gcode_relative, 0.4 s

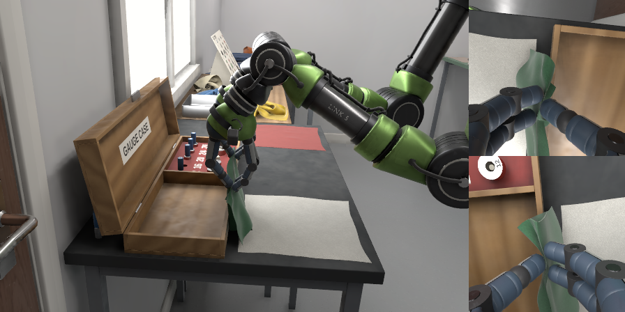R 598 -88 129, 0 0 -100, -100 0 0, 0, tips 0 -10 146, 12 6 147, -12 7 147. L 598 78 129, 0 0 -100, 100 0 0, 0, tips 0 3 144, 12 -12 147, -12 -16 146. Base. Camera 556 800 464, 5 -93 -36, -100 -6 3

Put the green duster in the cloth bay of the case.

T1 G91 G1 X27.7 Y-0.1 Z-18.1
T2 G91 G1 X27.5 Y-0.1 Z-17.5
